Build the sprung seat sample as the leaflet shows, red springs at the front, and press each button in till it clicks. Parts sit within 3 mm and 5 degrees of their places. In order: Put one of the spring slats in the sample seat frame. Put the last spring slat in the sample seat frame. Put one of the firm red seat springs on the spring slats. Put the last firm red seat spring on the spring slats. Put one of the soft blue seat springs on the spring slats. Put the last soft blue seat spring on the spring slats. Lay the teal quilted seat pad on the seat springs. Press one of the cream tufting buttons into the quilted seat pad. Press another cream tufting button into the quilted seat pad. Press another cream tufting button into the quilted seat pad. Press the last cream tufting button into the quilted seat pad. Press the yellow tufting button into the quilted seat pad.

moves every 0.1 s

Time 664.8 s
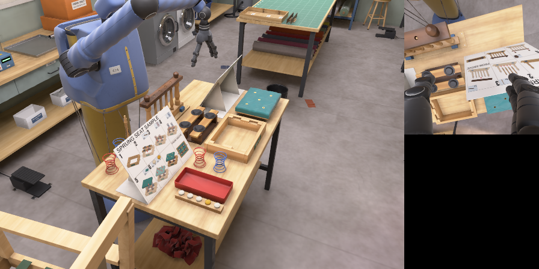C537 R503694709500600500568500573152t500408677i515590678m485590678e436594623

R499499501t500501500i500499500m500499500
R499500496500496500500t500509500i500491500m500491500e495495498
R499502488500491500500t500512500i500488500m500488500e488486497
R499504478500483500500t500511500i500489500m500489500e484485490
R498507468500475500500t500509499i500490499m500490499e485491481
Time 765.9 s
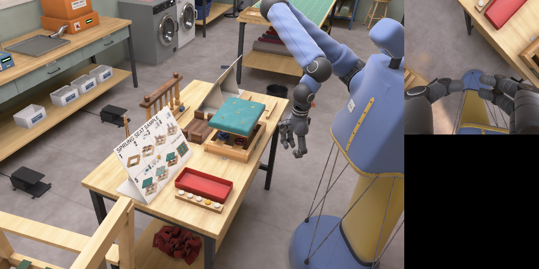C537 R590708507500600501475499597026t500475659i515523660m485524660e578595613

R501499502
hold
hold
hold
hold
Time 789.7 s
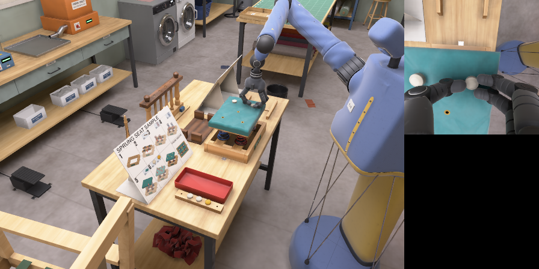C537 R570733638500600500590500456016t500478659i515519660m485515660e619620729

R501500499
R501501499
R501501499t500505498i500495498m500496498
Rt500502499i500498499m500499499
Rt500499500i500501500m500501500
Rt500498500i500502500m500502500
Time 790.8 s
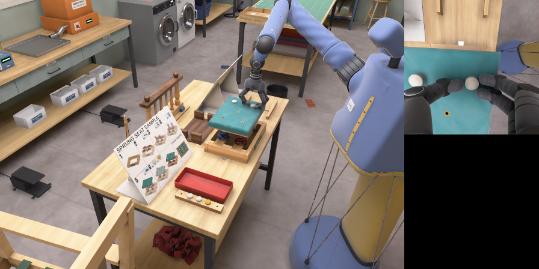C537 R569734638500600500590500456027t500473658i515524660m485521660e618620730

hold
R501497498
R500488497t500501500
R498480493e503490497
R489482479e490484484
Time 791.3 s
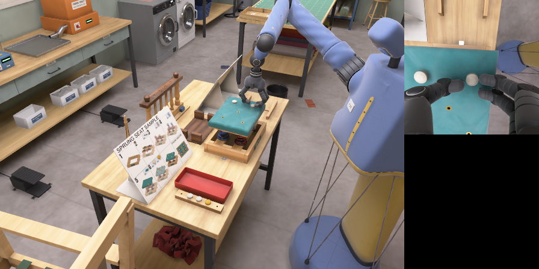C537 R569731637500600500590500456026t500475658i515524660m485523660e619618728

R478489463e473483469
R468494451e461485458
R464496445e459487452
R464496444e461489450
R465496444e464492450
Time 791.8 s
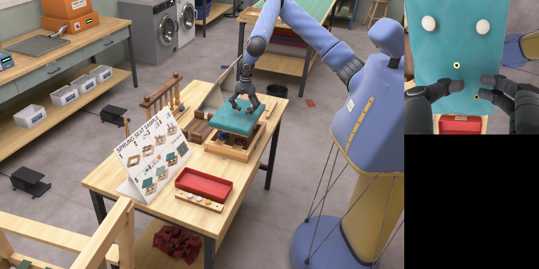C537 R551726611501600501590500456026t500475658i515524660m485523660e598608703

R464496444e465496449
R464498443e467500448
R464502443e468503447
R464506444e470507447
R464510444e471511446
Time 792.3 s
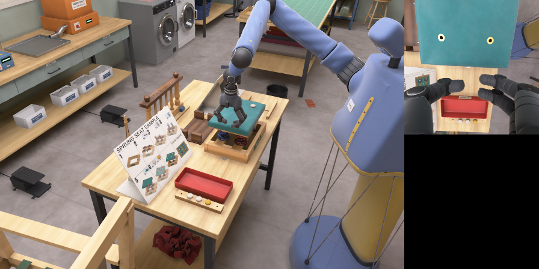C537 R531727581501600501590499456026t500475658i515524660m485523660e580606671

R464515445e472515446
R465519446e474518445
R466522448e476522445
R467525449e478526445
R467528449e481529445
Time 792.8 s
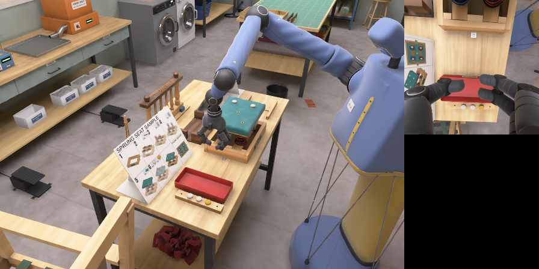C537 R511738551502600501590499456026t500475658i515524660m485523660e566616638

R467530450e483532442
R467530450e486534440
R467530450e490535439
R468530451e494537438
R471527455
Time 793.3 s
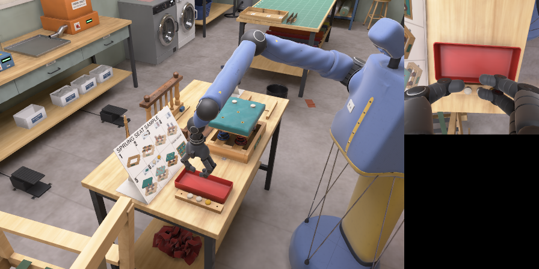C537 R492756524502600501590499456026t500475658i515524660m485523660e559633604

R474523462
R483520475
R492517488
R497509497
hold
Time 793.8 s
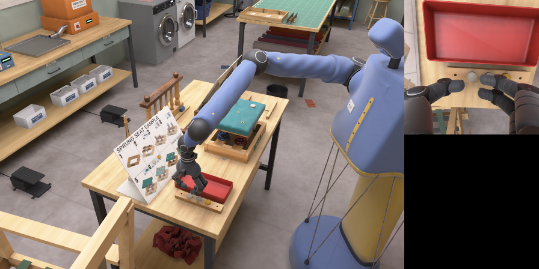C537 R484766511501600501590499456026t500475658i515524660m485523660e560646586

hold
hold
R501508499
R501518498e496525497
R501521498e495529498
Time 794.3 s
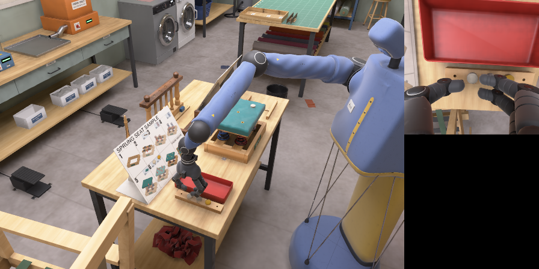C537 R484770511500600500590500456026t500475658i515524660m485523660e559650587

R501519499e497523496
R502514499e499515495
R502510499e500511495
hold
R501503499
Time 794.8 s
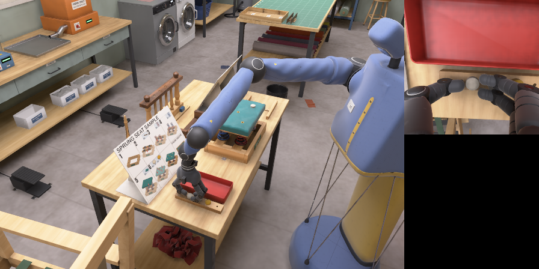C537 R484777511500600500590500456026t500475658i515523659m485523660e558655587

Rt500505500i500496501m500495500
hold
hold
Rt500503500i500496501m500495500
Rt500498500i500501500m500495500
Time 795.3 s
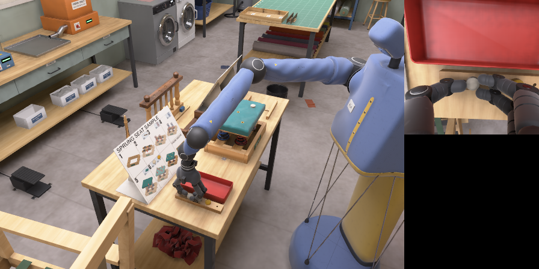C537 R484777511501600500590499456017t500479659i515520660m485518660e558656586

hold
Rt500500499i500499500m500499499
Rt500504498i500497500m500498499
Rt500507497i500495499m500496498
Rt500507497i500494498m500495497
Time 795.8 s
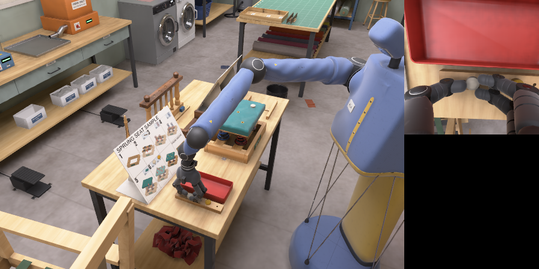C537 R484777511501600500590499456017t500479658i515520659m485517660e558656586

Rm500494497
hold
hold
R501494500
R501485500
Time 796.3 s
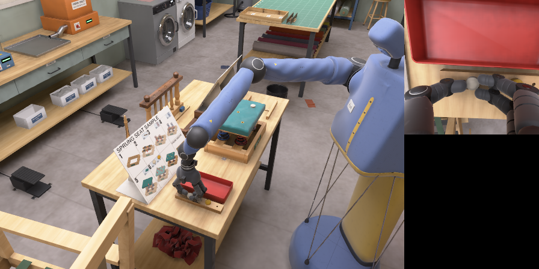C537 R484775511501600500590499456017t500480658i515520659m485517660e558655586

R502478501t500505498m500495498
R504476504t500506498
R506477510t500505498
R509477518t500504498i500495498m500496498
R513475531
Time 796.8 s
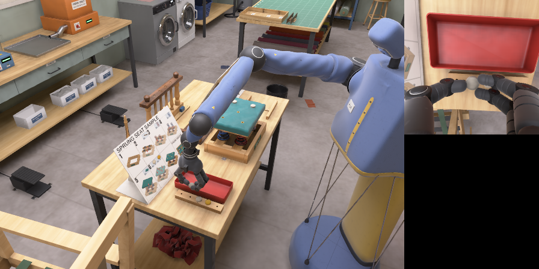C537 R487763517499600500590501456017t500479658i515520660m485517660e558645595

R518473543e498474549
R521470551t500505498i500494498m500495498e501471557
R523468553t500506497i500494497e504473559
R523469554e507475558
R523469553i500493497m500495497e510477555
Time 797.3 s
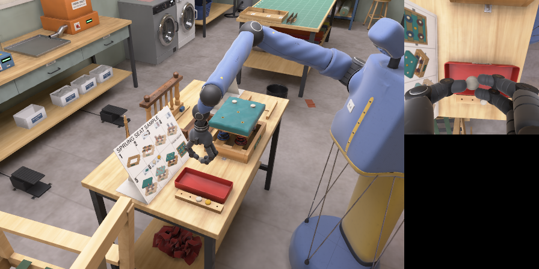C537 R498747546499600500590501456016t500479658i515520660m485517660e560629628

R523469553e513478554
R523469553e516479553
R523469553e518480552
R523469553e520482551
R523470555e523484550
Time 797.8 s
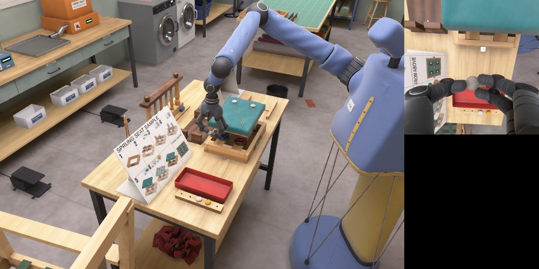C537 R511731575499600500590501456016t500479658i515520660m485517660e570616660

R523473556e525486550
R524479556e526491551
R524484557e527495550
R522490553e526499546
R519494545e522501539
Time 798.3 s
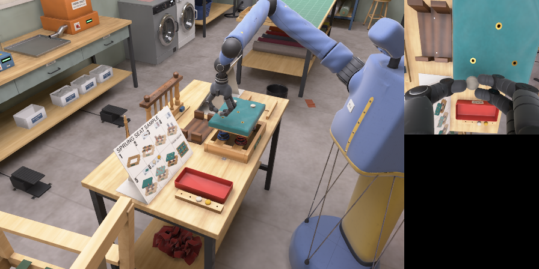C537 R523722606499600499590501456016t500479658i515520660m485517660e586610689

R514500531e514504526
R508504517e506505514
R504504506t500505498i500494497m500496498
Rt500504498i500495497m500497498
hold
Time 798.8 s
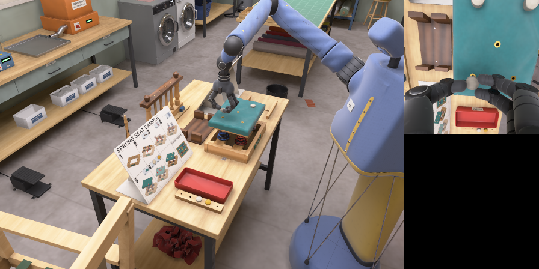C537 R526724613500600500590500456016t500479659i515520660m485517660e591611696

R501498500
Rm500497499
hold
hold
R501498498
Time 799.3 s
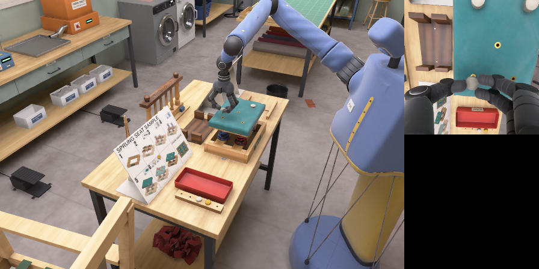C537 R526724613500600500590500456016t500479658i515520660m485517660e591611696

hold
hold
hold
R502506497
R502513495
R501514496
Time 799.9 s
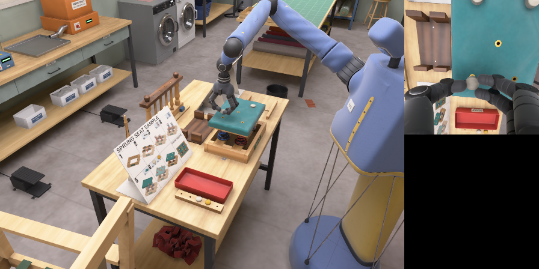C537 R526727612500600500590500456016t500479658i515520660m485517660e589613696

R501512497
R502510498
R502509499
R502508499i500494497
R501508499
